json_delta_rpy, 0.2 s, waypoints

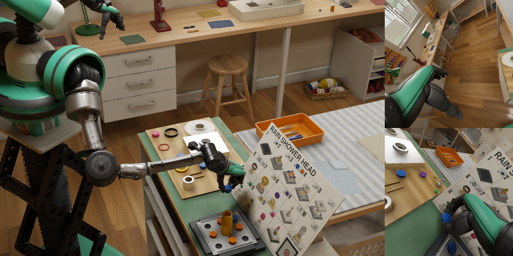R 250 -629 91, 0 1 -100, 98 -18 0, 23, tips 16 27 124, 24 65 125, 6 65 126, -10 42 60, -21 41 54. L 453 88 404, 0 0 -100, -100 0 0, 96, tips 15 12 123, 21 -106 124, 4 -106 125, -13 -107 122, -28 -104 102. Base. Camera -844 -1313 1189, 66 50 -56, 61 -80 0

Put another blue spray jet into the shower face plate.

{"right": {"position": {"x": -30.9, "y": -41.5, "z": 18.7}, "rotation": {"roll": -0.3, "pitch": 0.4, "yaw": 2.0}, "grip": 0.09, "thumb": {"thumb_x": 0.0, "thumb_y": 6.3, "thumb_z": -1.7}, "index": {"index_x": -0.9, "index_y": -1.9, "index_z": -0.6}, "middle": {"middle_x": -0.1, "middle_y": -4.0, "middle_z": -1.6}, "ring": {"ring_x": -0.1, "ring_y": 0.2, "ring_z": -0.1}, "little": {"little_x": 0.4, "little_y": 0.0, "little_z": -0.1}}, "left": {"position": {"x": 0.1, "y": 0.2, "z": 0.0}}, "base": {"forward": 0.1, "left": 0.0, "turn_left": 0.0}}
